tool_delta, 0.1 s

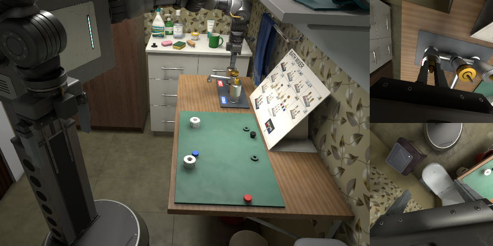R -229 351 416, 0 100 0, 44 0 90, 110. L 270 557 1332, 0 100 0, -2 0 -100, 16. Base. Camera 1561, 2 58 82, 100 -4 0

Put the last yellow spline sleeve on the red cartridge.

R500500500 L499500500500500500513 B500500500
